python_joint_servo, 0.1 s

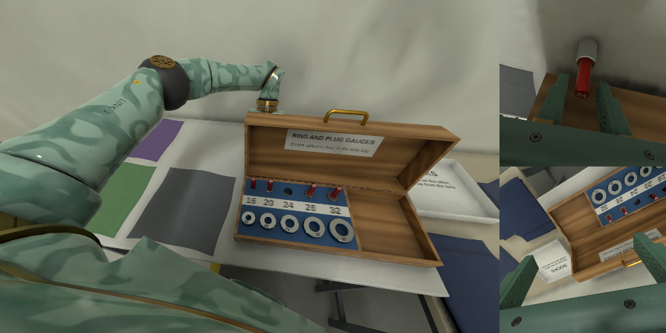R joints 168 42 -101 101 -93 144 -172, 295 -199 500, 12 1 -99, 0 100 1, 110. L joints 99 17 -109 53 -95 114 11, 537 145 75, -42 -11 -90, 27 -96 -1, 32. Torso joints 313. Base. Head 23 52. Camera 145 29 482, 57 24 -78, 39 -92 0
right.servo_j([2.938, 0.733, -1.763, 1.769, -1.628, 2.508, -2.994])
right.gripper.move(0.110)
left.servo_j([1.731, 0.289, -1.908, 0.924, -1.665, 1.982, 0.190])
left.gripper.move(0.032)
torso.move(0.313)
base.move(0.000, 0.000, 0.000)
head.move(0.398, 0.901)

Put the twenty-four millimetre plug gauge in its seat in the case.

left.servo_j([1.721, 0.291, -1.905, 0.930, -1.666, 1.968, 0.200])
head.move(0.397, 0.903)
